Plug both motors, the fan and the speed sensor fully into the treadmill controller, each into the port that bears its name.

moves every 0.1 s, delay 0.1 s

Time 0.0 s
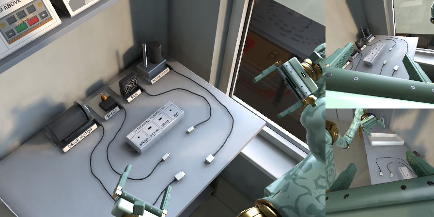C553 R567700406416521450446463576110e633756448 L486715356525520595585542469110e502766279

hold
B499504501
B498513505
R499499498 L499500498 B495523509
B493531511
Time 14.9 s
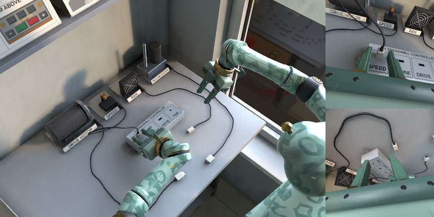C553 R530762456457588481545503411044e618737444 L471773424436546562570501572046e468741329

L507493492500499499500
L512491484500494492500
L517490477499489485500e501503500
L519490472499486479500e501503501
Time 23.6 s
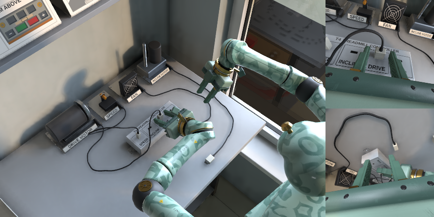C553 R530762456457588481545502411040e618737444 L491774444436545562570501572042e484740352

L509489486
L510484476
L508480467499500498500e486500486
L499481462495500495500
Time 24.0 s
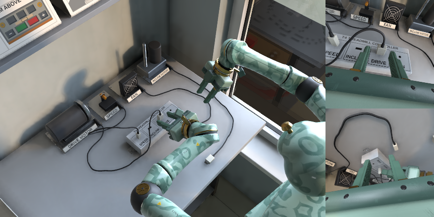C553 R530762456457588481545502411040e618737444 L494769438436545562570501572042e482741350

L489484461491499492500
L480488460490499490500
L474490459489500489500
L468490457488500488500
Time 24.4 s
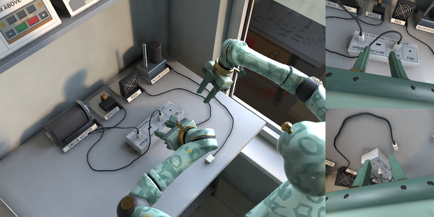C553 R530762456457588481545502411040e618737445 L489762419443560556570500571042e469737335

R500501497500499500500 L465490457488499488500
R497506488500496499500 L465491457488499488500
R493512479499493499500 L466492457488500489500
R490516472499491499500 L470491459489500489500
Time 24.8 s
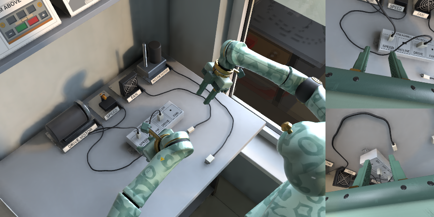C553 R529764453459589479549502413040e617739444 L474758401455578544570500572042e460730315

R490519470500490499500 L476491464489499489500
R491521475500491499500 L484493474490499490500
R493521484499492499500 L492495483493500493500
R496513492 L497497492496500496500
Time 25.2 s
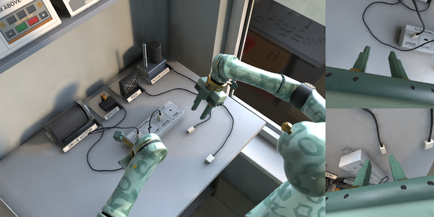C553 R524772442464589473560500420040e612744441 L465755387467589531570500572042e457724305

R500504497
hold
hold
R495513495501500500500 L500500499
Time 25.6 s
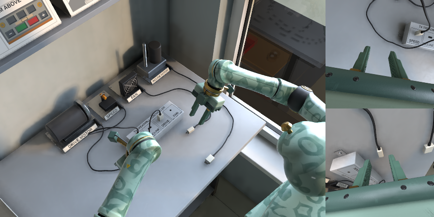C553 R524775440465589471562500422040e612744441 L465754386469590529570500572042e457724305

R490526491501499500494
R491525490
R494517494500500500492
R497510496
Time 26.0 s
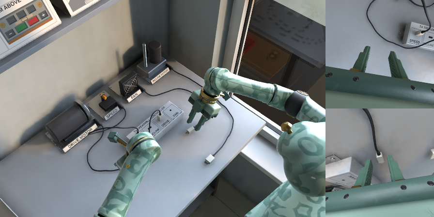C553 R520784437465589471563500423027e609750437 L465755386469591529570500572042e457724305

R498505498
R499502499
hold
hold
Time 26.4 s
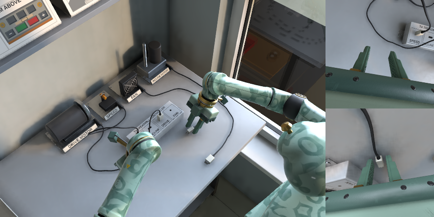C553 R520786436465589472563500423028e609750437 L465754386469591529570500572042e457724305

R500500499500500500496
hold
R500499500500500500476
R501499500
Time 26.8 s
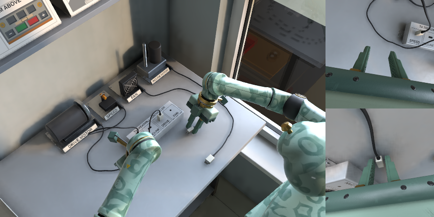C553 R520786436465589471563500422013e609750437 L465755386469591529570500572042e457724305

hold
hold
hold
hold
R500491500503498500500
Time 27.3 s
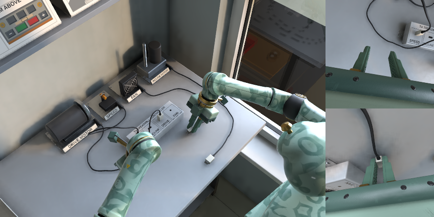C553 R520786436465589472563500422013e609750437 L465755386469591529570500572042e457724305

R499481501507496500500
R496470503514490499500
R493463505521484499500e482476504
R489462509525481498500
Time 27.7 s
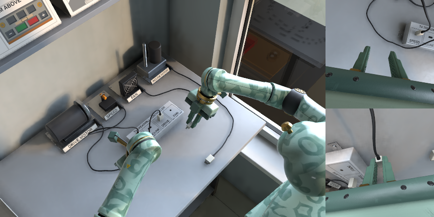C553 R518775438469594485574514434013e605743439 L465754386469591529570500572042e457724305

R487466512526480498500
R485471513526480499500
R484476514526481499500
R484482514527481499500
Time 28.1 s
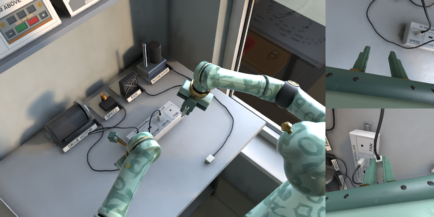C553 R511762444471595513590532469013e596733438 L465755386469591529570500572042e457724305

R484487514527481499500
R485492513527481499500
R486497512527480500500
R488502510526480500500
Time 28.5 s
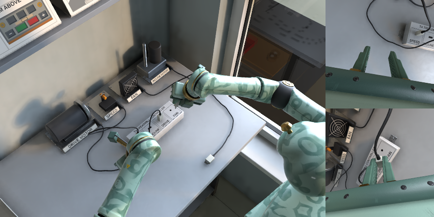C553 R504758450465584541593534510013e593733436 L465755386469591529570500572042e457724305

R490505509526480499500
R492509507526480499500
R495512505527480500500
R497514503526480500500
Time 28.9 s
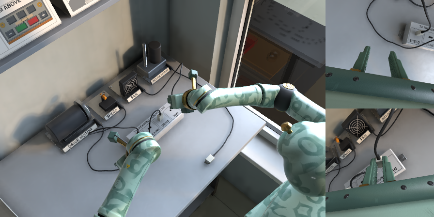C553 R501761453453568556586523544013e596737437 L465755386469591529570500572042e457724305

R498514502525481499500
R499512500521484499500
R500510499515488500500
R501507499508494500500
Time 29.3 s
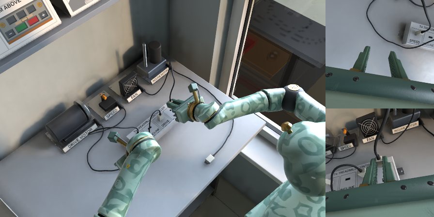C553 R500767453437547561570501571013e605741439 L465755386469591529570500572042e457724305

R501504500
hold
R500500499500500500500
hold
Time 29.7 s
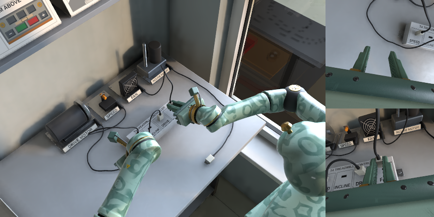C553 R500768453436546562569499572013e605742439 L465755386469591529570500572042e457724305

hold
R500502501
R501505501
R501506501
R501505500
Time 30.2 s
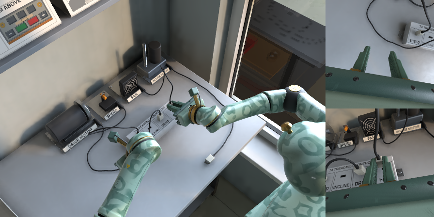C553 R500770453436545562569499572013e606743439 L465755386469591529570500572042e457724305

R500505500
R500506500
R501506499
R500509499
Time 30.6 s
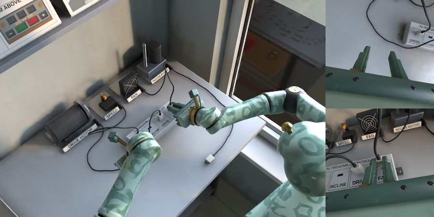C553 R500772454436545562569499572013e606744439 L465754386469590529570500572042e457724305

R500510500
R500511500
hold
hold
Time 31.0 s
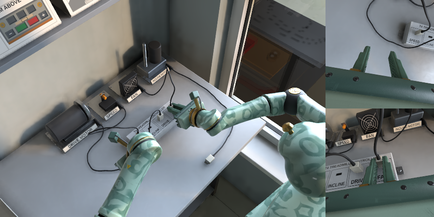C553 R500774454435544562569499572013e606745438 L465754386469590529570500572042e457724305

hold
R500506500499500499500
hold
hold
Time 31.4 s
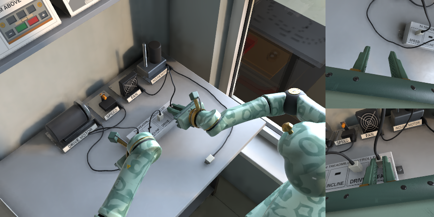C553 R500774454435544562569499572013e606745438 L465754386469590529570500572042e457724305

R500504500
R500502500
R500500500
R500498500
hold
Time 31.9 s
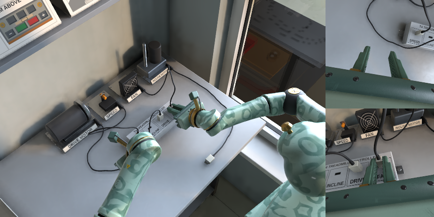C553 R500774454436545562569499572013e606744438 L465755386469591529570500572042e457724305

hold
R500498499500500500521
R500499499
R501500499
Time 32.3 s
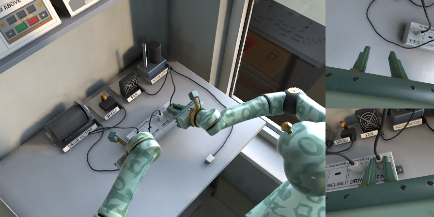C553 R500773454436546562569499572034e606744438 L465754386469591529570500572042e457724305

R502499499500500500512
R505497496
R508494492499501501500
R516491486492506500500
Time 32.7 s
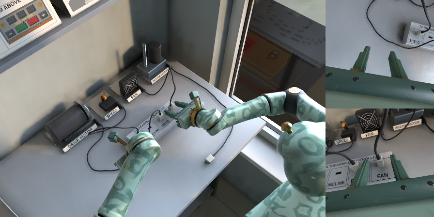C553 R501773452436546562569500572046e607745439 L465754386469591529570500572042e457724305

R524490480485511500500e503502500
R529491476478515500500
R531493474473519499500
R531496472471520499500
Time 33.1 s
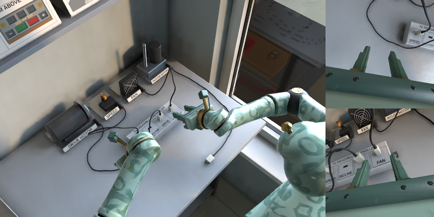C553 R512769444446561558581517557046e608747438 L465754386469591529570500572042e457724305

R531497471471520499500
R531499471471521499500
R530501471471521498500e503491505
R528503471471520498500
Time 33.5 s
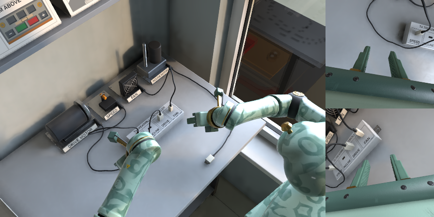C553 R524768433460581544592532524046e608748437 L465754386469591529570500572042e457724305

R526504472471520499500
R523506474471520499500
R520507476471520499500
R516508477470520499500
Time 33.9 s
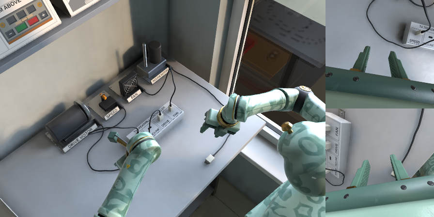C553 R536770420471595512592531477046e615745441 L465754386469591529570500572042e457724305

R511509479470520499500
R506509483471520499500e516517495
R502508488473519499500e514519494
R500505492479514500500
